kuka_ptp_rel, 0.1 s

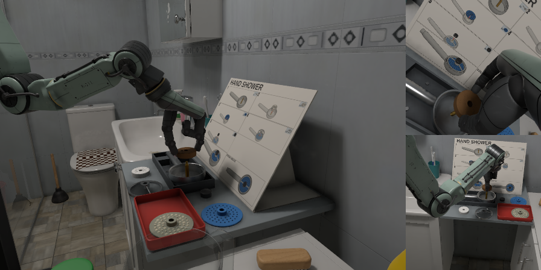R joints 7 18 92 23 -81 -37, 663 17 107, 0 0 -100, 85 52 0, 29, tips 19 23 148, 20 89 150, 8 54 76, -13 52 67. Torso joints 757. Base. Camera 826 -662 342, -16 95 -28, 99 16 -2

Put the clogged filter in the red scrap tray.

PTP_REL {A1 0.41, A2 -0.08, A3 0.55, A4 -0.19, A5 -0.30, A6 0.47}
GRIP(14.1)
